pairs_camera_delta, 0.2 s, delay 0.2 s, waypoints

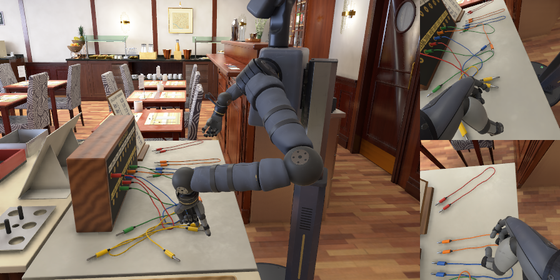R -36 -25 1672, -61 76 -24, 17 42 89, 11, tips 17 28 106, 17 66 108, 7 43 74, -10 40 66, -21 39 59. L -26 275 1002, 36 91 21, 39 5 -92, 54, tips 15 0 124, 15 -93 125, 6 -43 74, -10 -40 66, -21 -39 60. Camera 635, 1 -95 -31

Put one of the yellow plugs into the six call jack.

R: position x=+0 y=+0 z=+0 grip=+1 thumb thumb_x=-1 thumb_y=+0 thumb_z=+0 index index_x=+0 index_y=+0 index_z=+0 middle middle_x=+0 middle_y=+0 middle_z=+0 ring ring_x=+0 ring_y=+0 ring_z=+0 little little_x=+0 little_y=+0 little_z=-1 | L: position x=-14 y=-4 z=+16 rotation rx=-0.2 ry=-0.4 rz=-0.6 grip=-20 thumb thumb_x=+1 thumb_y=-14 thumb_z=-14 index index_x=+1 index_y=+15 index_z=-17 middle middle_x=+0 middle_y=+0 middle_z=-1 ring ring_x=+0 ring_y=+1 ring_z=+0 little little_x=-1 little_y=+0 little_z=-1
